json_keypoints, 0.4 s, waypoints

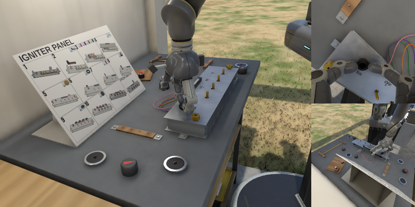R 511 102 61, 0 -1 -100, 28 -96 1, 21, tips 0 -24 158, 30 125 157, 0 21 161, -30 124 157. Base. Camera 538 795 428, 8 -89 -46, -100 -5 -8
{"arm": {"points": [510.9, 103.1, 181.4, 505.2, 122.0, 61.3, 516.7, 82.7, 61.5], "thumb": [0.0, -23.6, 158.5], "index": [30.3, 124.6, 156.9], "middle": [0.0, 20.7, 160.9], "ring": [-30.3, 124.2, 157.3]}, "base": [0.0, 0.0, 0.000]}

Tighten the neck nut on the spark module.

{"arm": {"points": [510.5, 103.1, 188.7, 497.6, 112.7, 68.7, 523.0, 93.0, 68.7], "thumb": [0.0, -21.7, 157.2], "index": [30.3, 124.4, 157.3], "middle": [0.0, 14.3, 159.7], "ring": [-30.3, 124.5, 157.1]}}
